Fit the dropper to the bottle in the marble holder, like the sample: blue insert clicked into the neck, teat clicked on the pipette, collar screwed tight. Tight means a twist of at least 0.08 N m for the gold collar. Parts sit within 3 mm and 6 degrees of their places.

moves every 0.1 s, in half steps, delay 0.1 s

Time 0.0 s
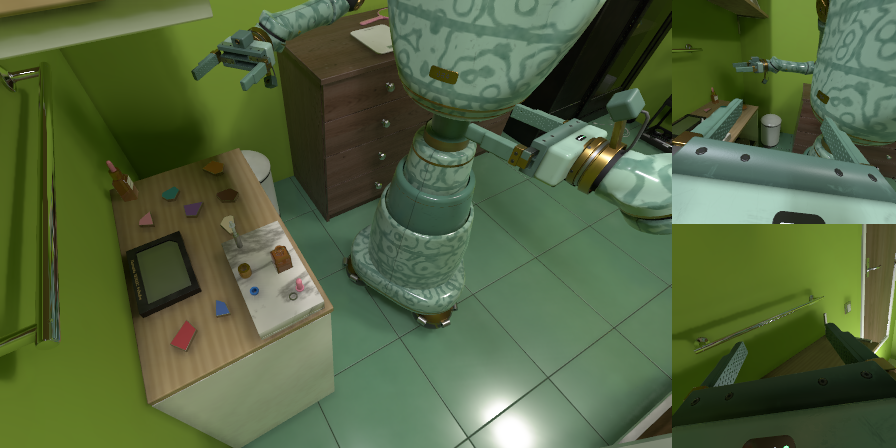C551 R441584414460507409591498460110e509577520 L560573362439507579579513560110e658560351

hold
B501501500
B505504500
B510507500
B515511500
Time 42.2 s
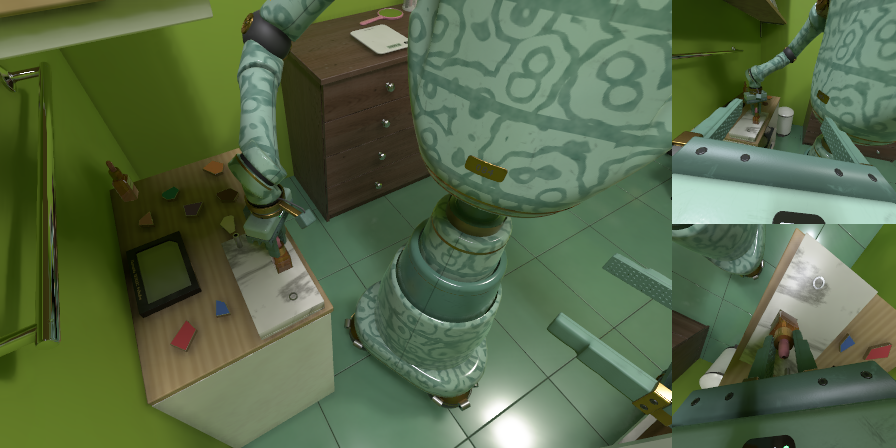C551 R469644353500600500471500404025e468567422 L561573291439507579579513560110e659560280

R500500500502562501490
R500500500502594501500
R500500500502606501500
R500500500500606500500
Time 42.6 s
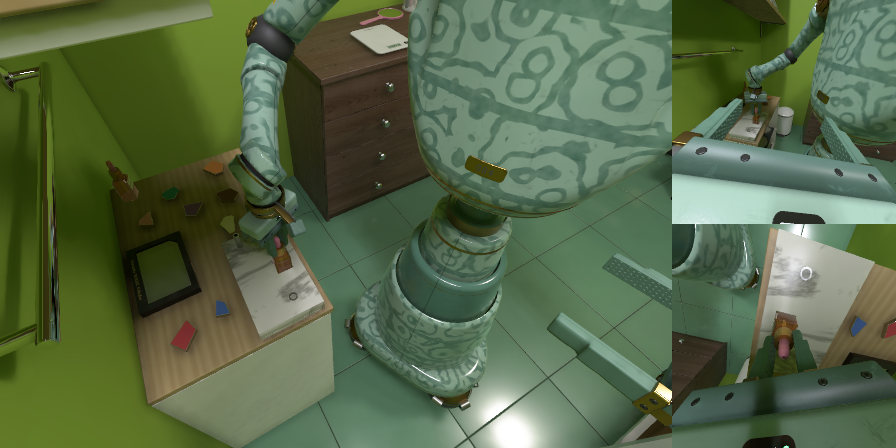C551 R469644353500600500438500422025e470569422 L561573291439507579579513560110e659560280

R500500500500606500500
R500500500502606501500e524518504
R500500500502606501500
R500502500501606503500
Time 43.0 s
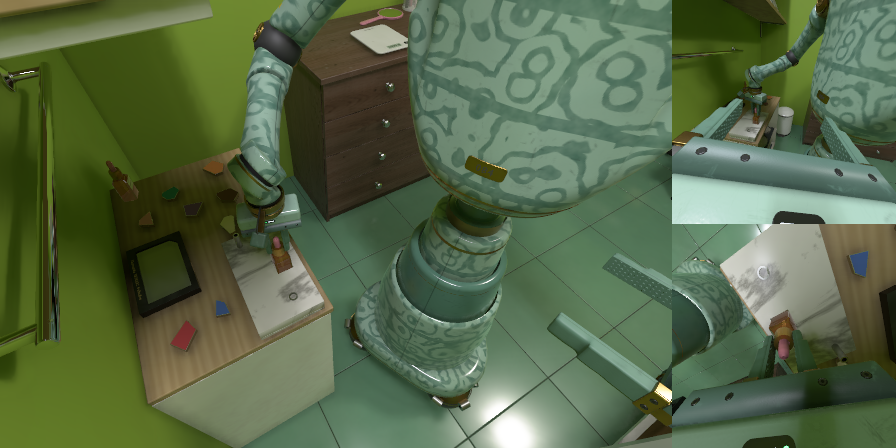C551 R469644353500600500401500486025e473572423 L561573291439507579579513560110e659560280

R500502500499606502500
R500502500500606500500
R500502500500606500500
R500502500502606501500
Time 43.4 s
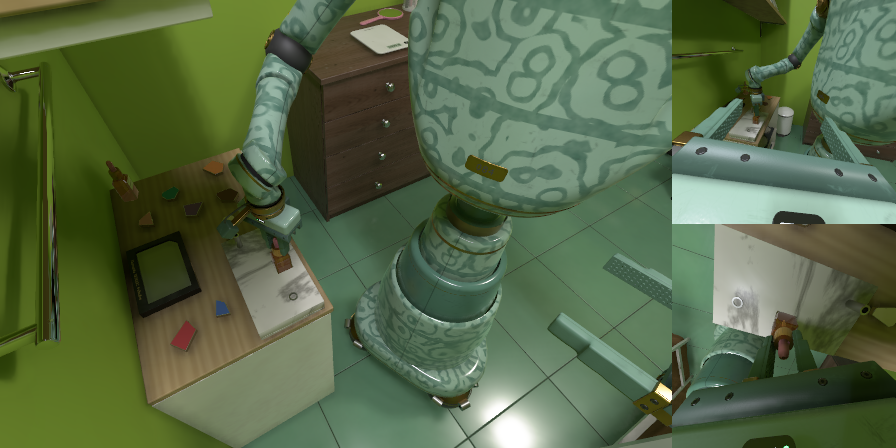C551 R469644353500600500418500558025e478575423 L561573291439507579579513560110e659560280

R500502500502606501500e533524498
R500502500500606500500
R500502500500608500500
R500502500502606501500
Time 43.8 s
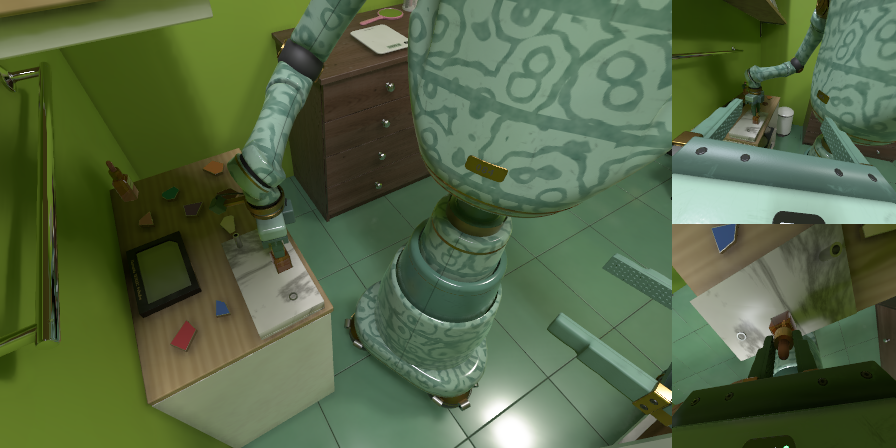C551 R469644353500600500481500598025e484580423 L561573291439507579579513560110e659560280

R502502501502606501500
R502502501500606500500
R500502500500608500500
R501502498500582500500
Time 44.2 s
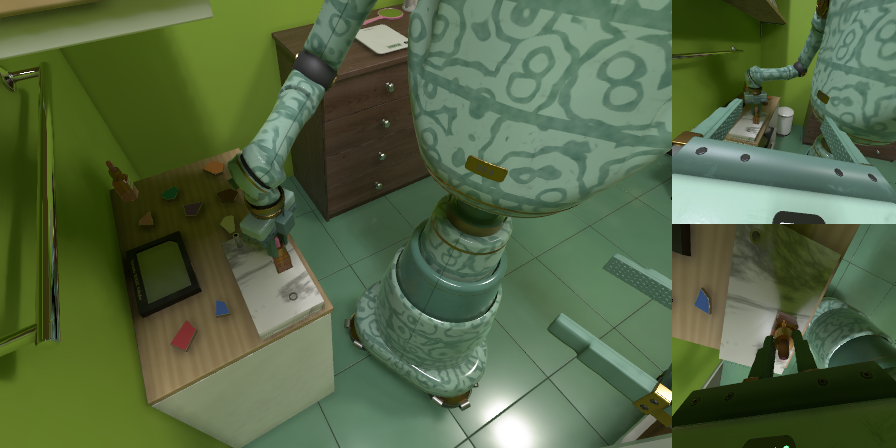C551 R469645353501600500562500578025e493585421 L561573291439507579579513560110e659560280

R500502500500542500500
R502502501500512500500
hold
hold
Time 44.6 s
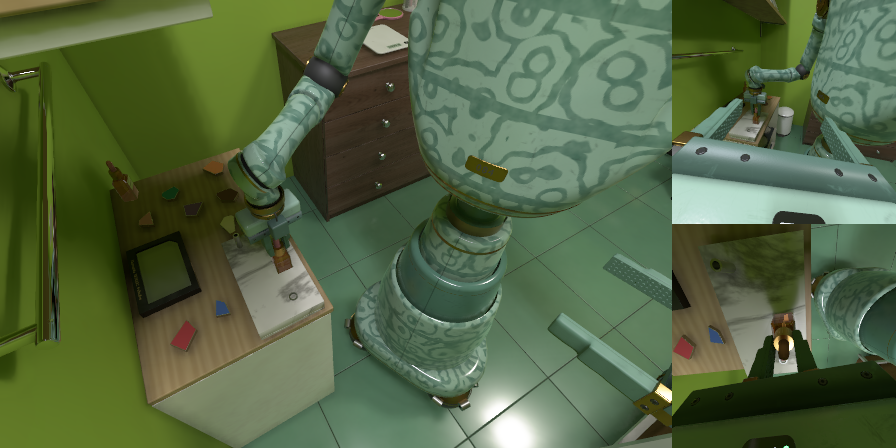C551 R469645353500600500582500558025e495586421 L561573291439507579579513560110e659560280

R500502500500498500513
hold
hold
hold
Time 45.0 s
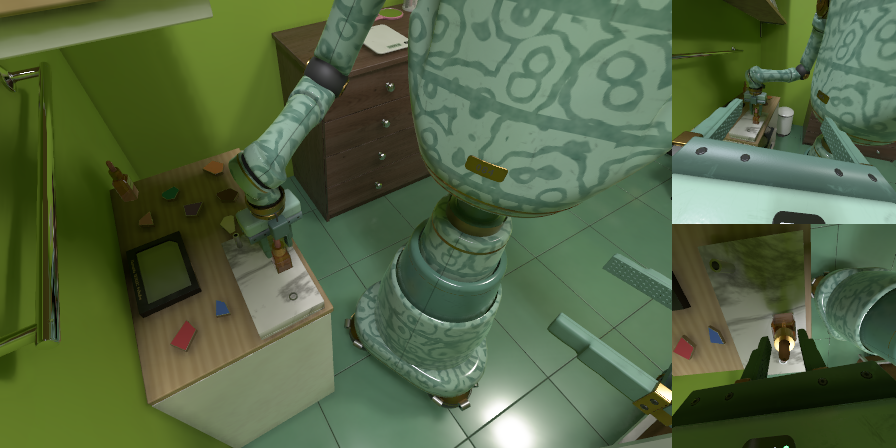C551 R469645353500600500582500558038e495586421 L561573291439507579579513560110e659560280

R500498500500476500500
R500498500500434500500
R500498500500404500500
R500500500498392499500
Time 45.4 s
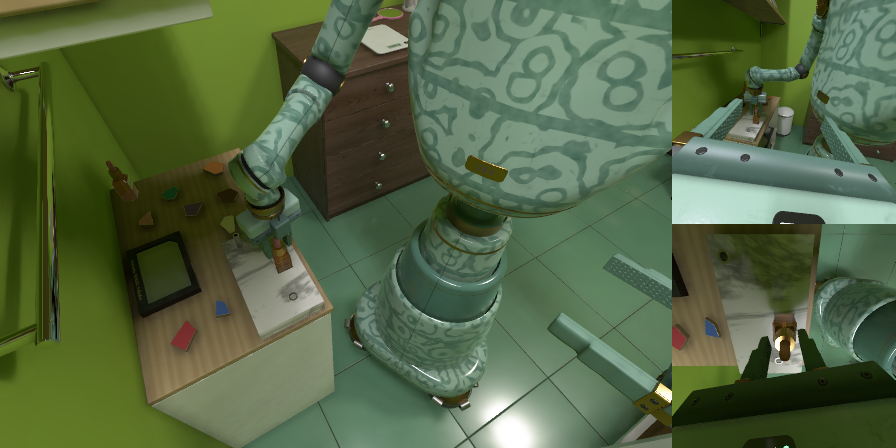C551 R469645353500600500568500573038e493585421 L561573291439507579579513560110e659560280

R500500500498390499500
R502500501498390499500
R502498501500390500500
R499498502500390500500
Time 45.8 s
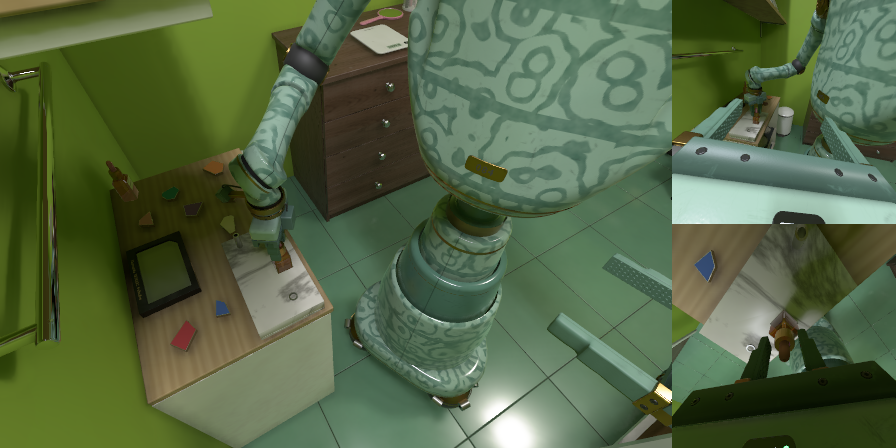C551 R469645353500600500487500599038e483579423 L561573291439507579579513560110e659560280

R500498500498390499500
R500500500499392497500
R500500500500390500500e479486498
R500498500500390500500
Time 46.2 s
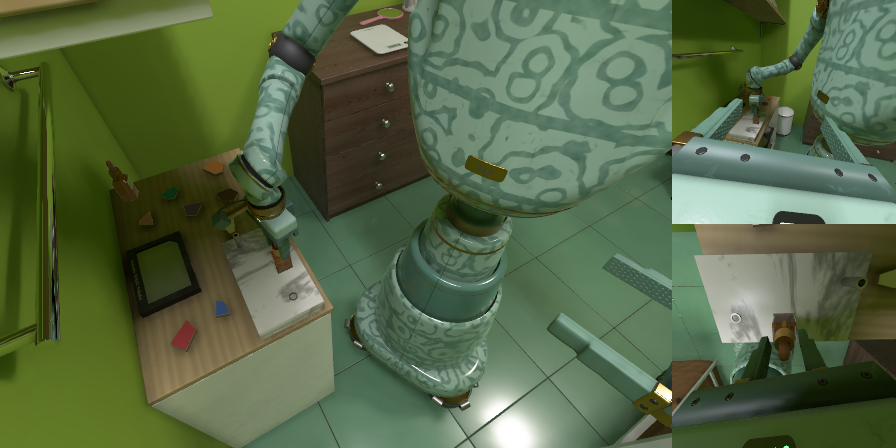C551 R469645353500600500427500568038e478576423 L561573291439507579579513560110e659560280

R500498500500390500500
R500498500498390499500
R499500502498390499500
R499500502500390500500
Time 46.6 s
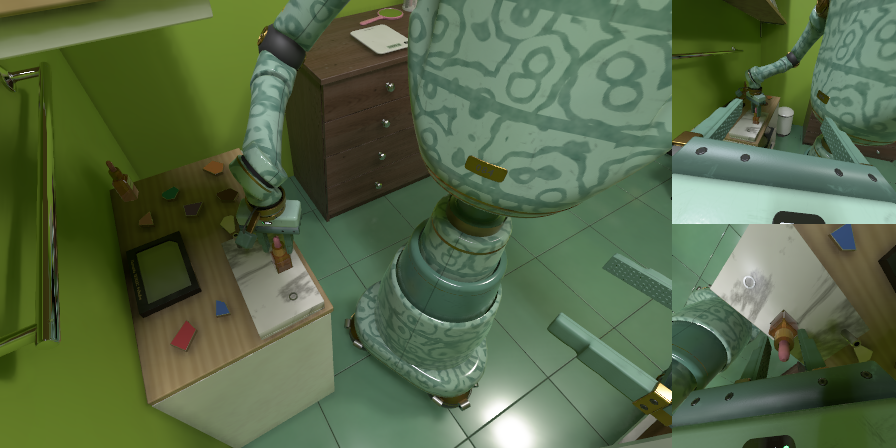C551 R469645353500600500400500496038e474573423 L561573291439507579579513560110e659560280

R500498500500390500500
R502498501500390500500
R502498501498390499500
R500500500498390499500e489490498
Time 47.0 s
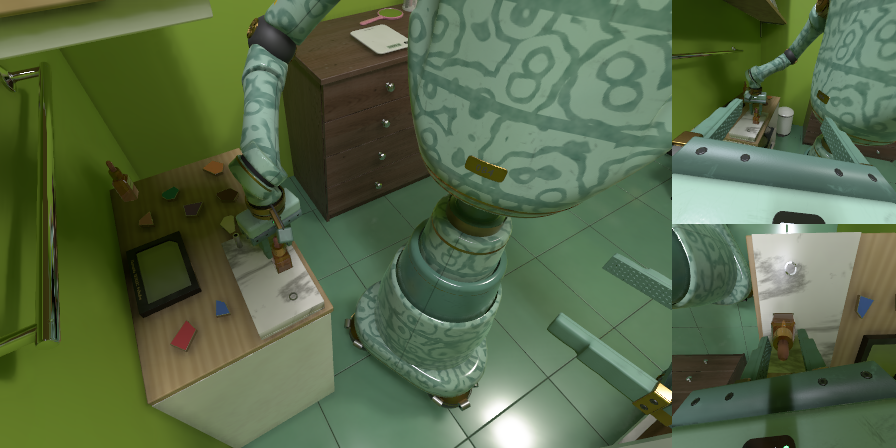C551 R469645353499600500432500427038e470569422 L561573291439507579579513560110e659560280

R500500500500414500500
R500500500500456500500
hold
hold
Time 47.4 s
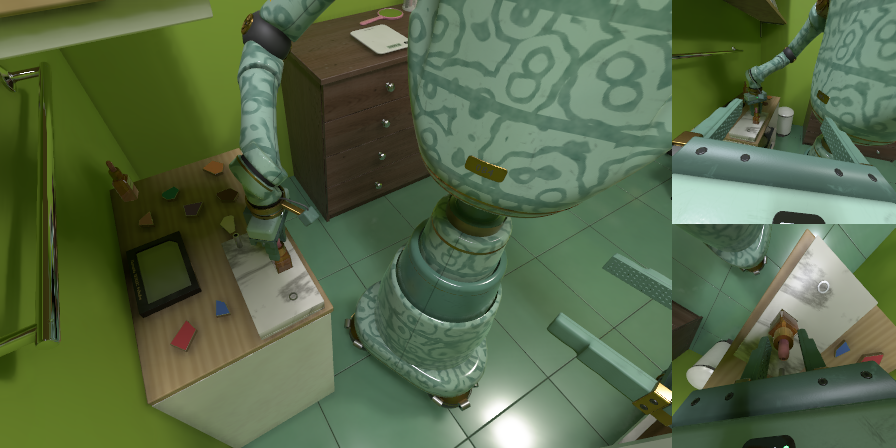C551 R469645353500600500484500401038e468567422 L561573291439507579579513560110e659560280

hold
R500498500500500500480
hold
hold
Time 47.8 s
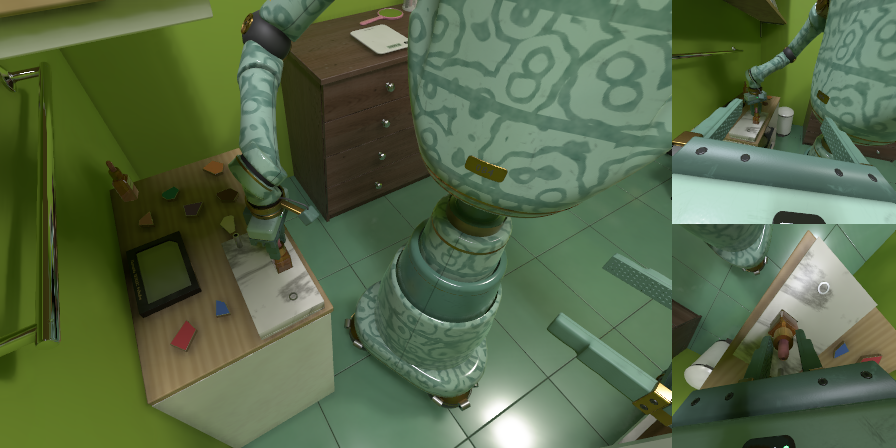C551 R469645353500600500484500401025e468567422 L561573291439507579579513560110e659560280

hold
R502500501500522500500
R502500501500564500500
R501500503502594501490
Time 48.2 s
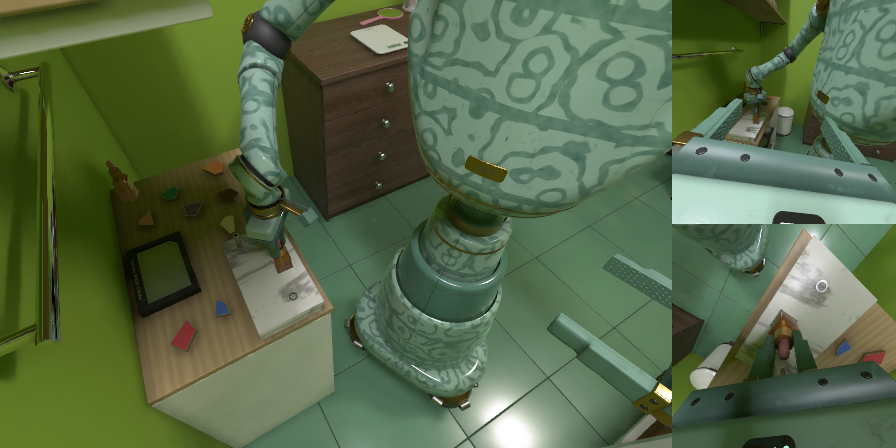C551 R469645353500600499466499406025e468568422 L561573291439507579579513560110e659560280

R500500500502606501500
R500500500500606500500
R500500500500606500500e519518503
R500500500500606500500
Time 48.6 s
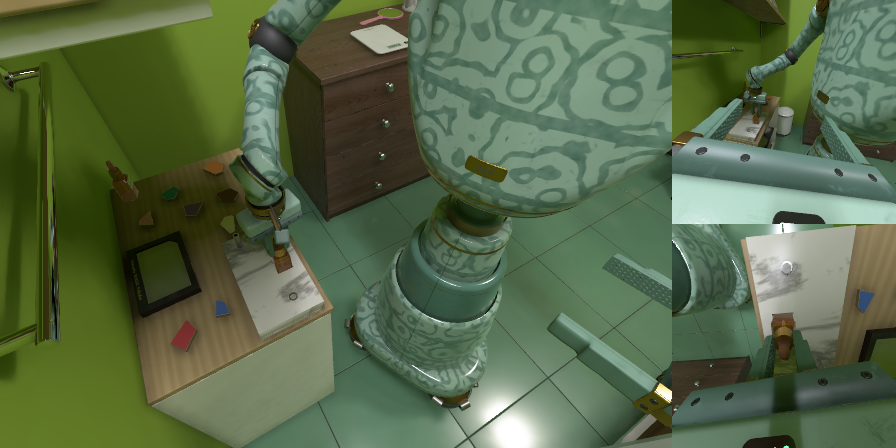C551 R469645353499600500415499447025e470570422 L561573291439507579579513560110e659560280

R500500500500606500500
R500500500500608500500
R500500500500606500500
R500500500500606500500
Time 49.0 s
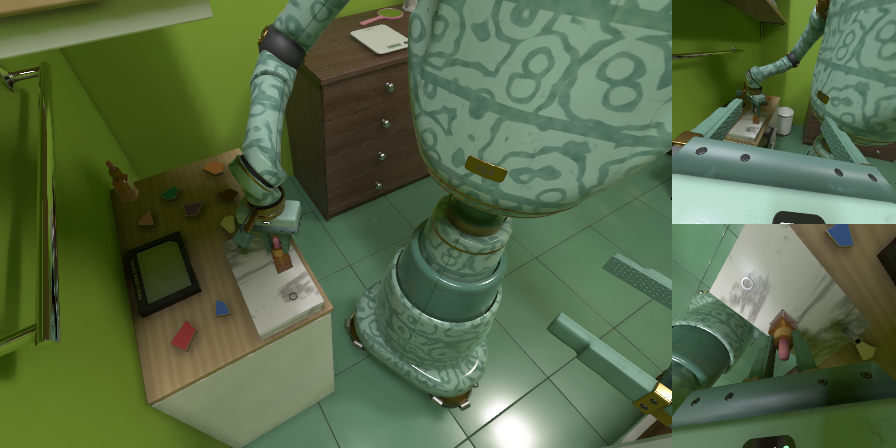C551 R469645353500600500404500530025e475574423 L561573291439507579579513560110e659560280

R500500500500606500500e529520500
R501500498500608500500
R501500498500606500500
R500500500500606500500
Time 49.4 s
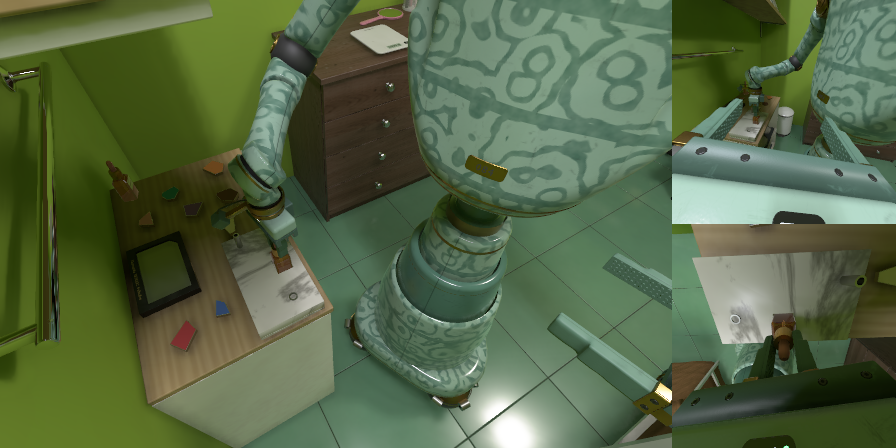C551 R469645353500600500443500582025e480577423 L561573291439507579579513560110e659560280

R500500500500606500500
R500500500502606501500
R500500500502606501500
R500500500499608502500e543526493
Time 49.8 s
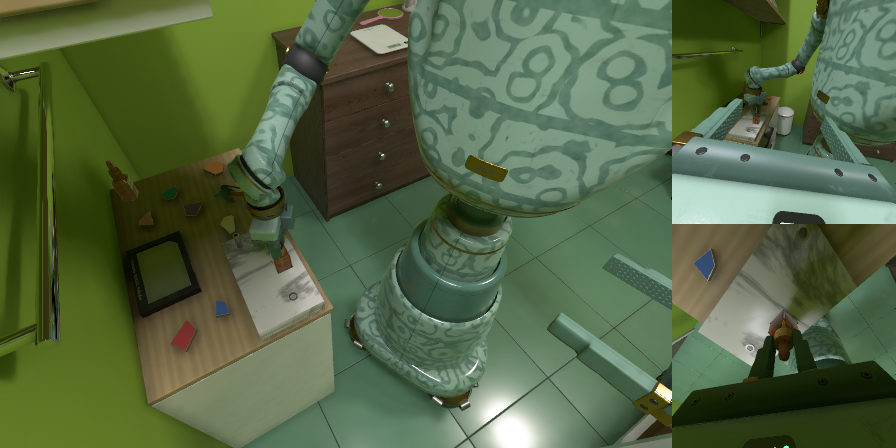C551 R469645353501600501514499599025e485581423 L561573291439507579579513560110e659560280

R500502500499610502500
R503502499500586500500
R501502498502544501500
hold
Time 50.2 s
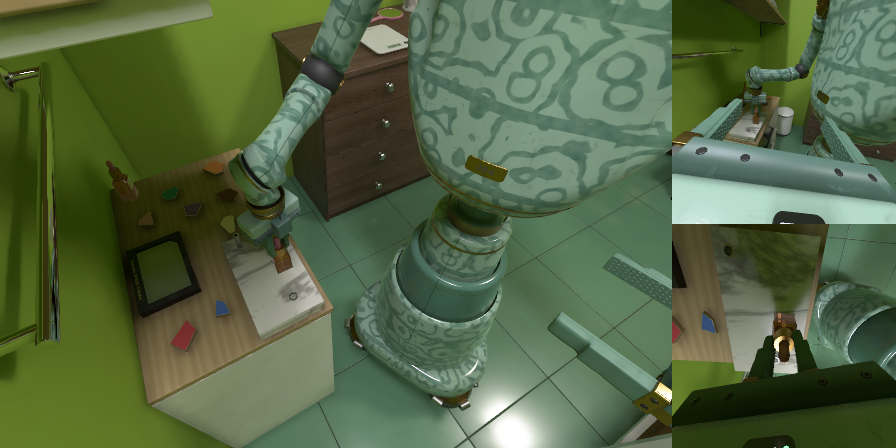C551 R469645353500600500571500570025e493585421 L561573291439507579579513560110e659560280

R500500500500504500500
hold
R500500500500502500535
hold
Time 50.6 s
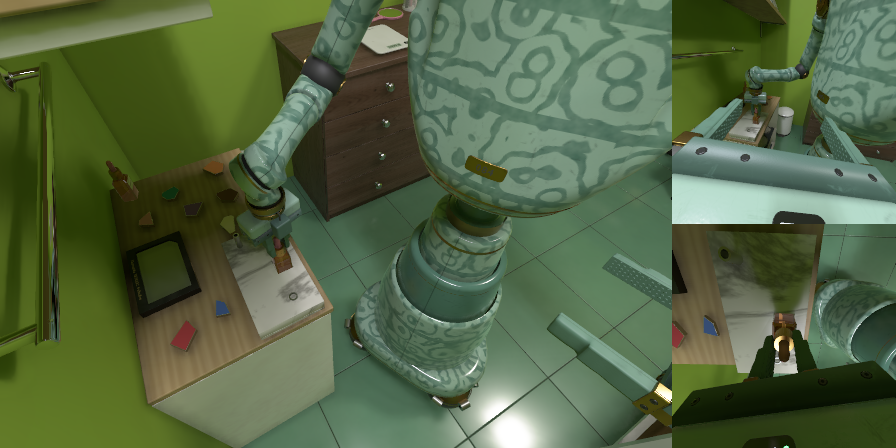C551 R469645353500600500572500569030e494586421 L561573291439507579579513560110e659560280

hold
hold
R500480500
R500444500
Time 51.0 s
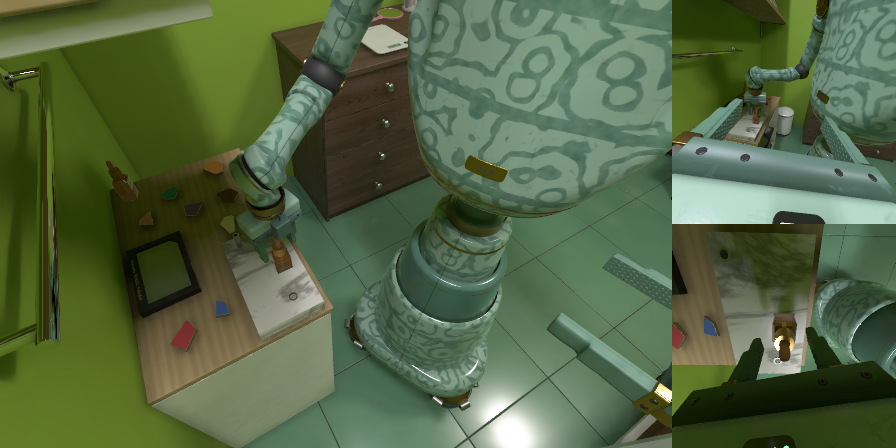C551 R469645353500600500573500568060e494586421 L561573291439507579579513560110e659560280

R503420502499498502500
R507418507496492507500
R511428512489484512500
R514444514486478517500
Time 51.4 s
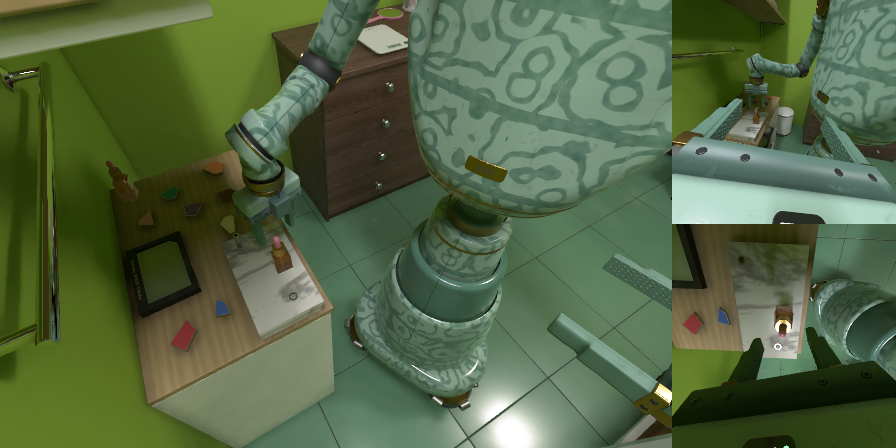C551 R470630353497600497570504571060e492584423 L561573291439507579579513560110e659560280

R516456516487476520500
R516464516487476520500
R514472512489480517500
R509480508492488512500
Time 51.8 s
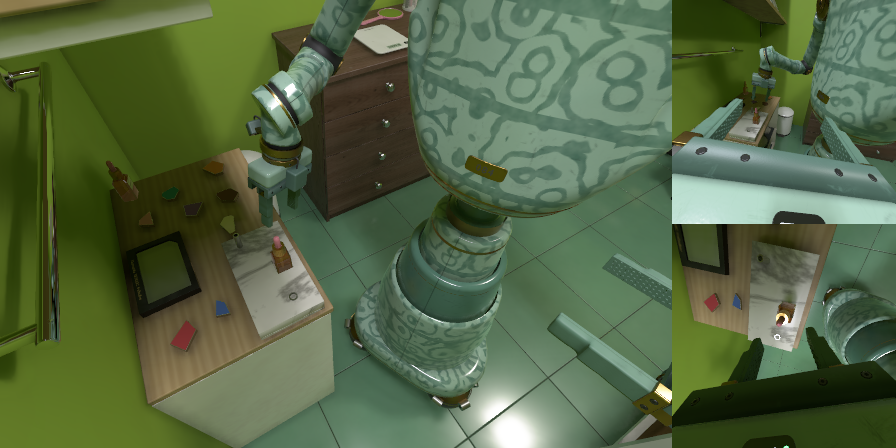C551 R474621357484598486556521580060e493581434 L561573291439507579579513560110e659560280

R504488505497494505500
R502496501499496502500
hold
R502500501
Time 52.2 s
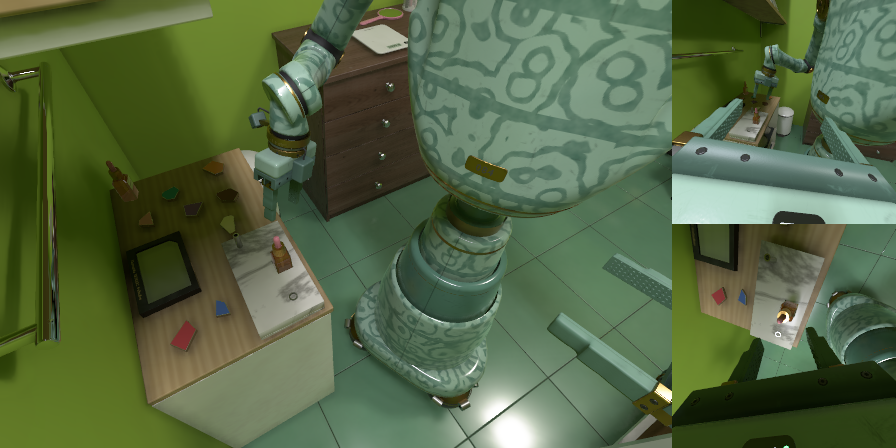C551 R474619357481597482551525582060e493579438 L561573291439507579579513560110e659560280

hold
hold
hold
hold
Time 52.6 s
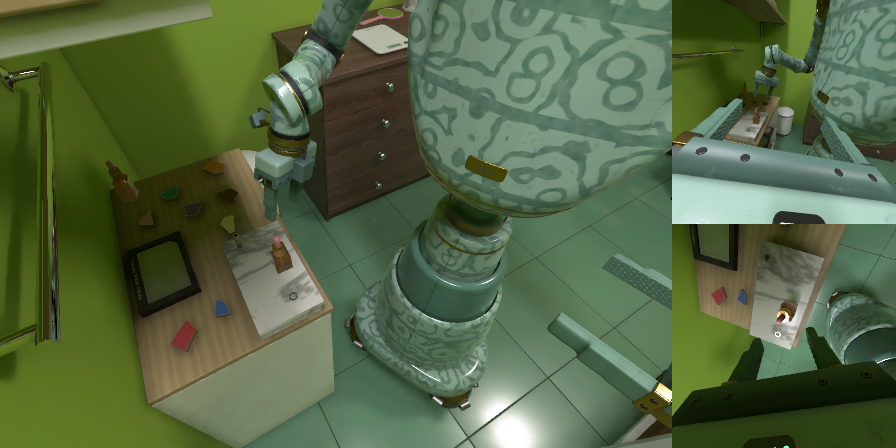C551 R474619357481597483551525582060e494579438 L561573291439507579579513560110e659560280

hold
hold
hold
hold
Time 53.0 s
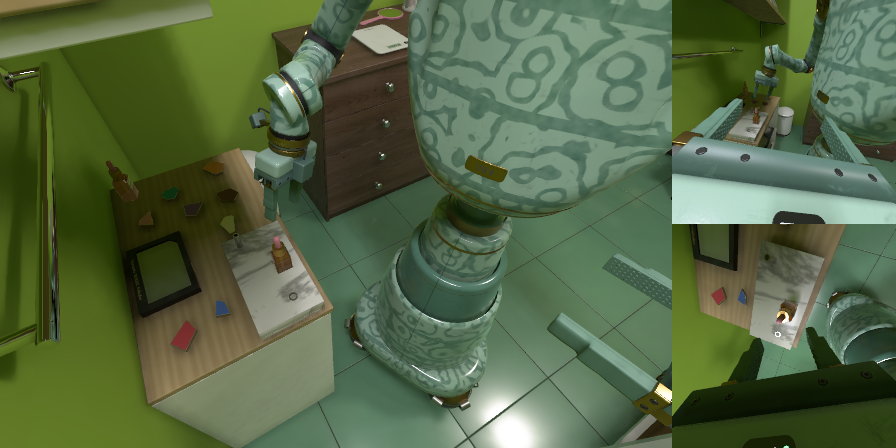C551 R474619357481597483551525582060e494579438 L561573291439507579579513560110e659560280

done
